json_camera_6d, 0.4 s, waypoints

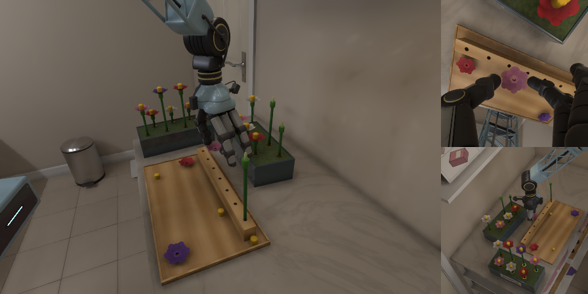R -15 -12 678, 6 86 50, 65 35 -67, 46, tips 0 -36 176, 30 101 173, 0 33 178, -30 101 173. Camera 479, -5 -86 -51
{"arm": {"position": [-0.015, -0.012, 0.678], "rotation": [0.755, -0.368, 0.543, 0.653, 0.350, -0.672], "gripper": 0.046, "thumb": [0.000, -0.036, 0.176], "index": [0.030, 0.101, 0.173], "middle": [0.000, 0.033, 0.178], "ring": [-0.030, 0.101, 0.173]}}

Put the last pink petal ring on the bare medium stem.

{"arm": {"position": [0.125, -0.083, 0.635], "rotation": [0.709, -0.395, 0.584, 0.703, 0.323, -0.634], "gripper": 0.031, "thumb": [0.000, -0.031, 0.175], "index": [0.030, 0.100, 0.174], "middle": [0.000, 0.027, 0.177], "ring": [-0.030, 0.101, 0.173]}}
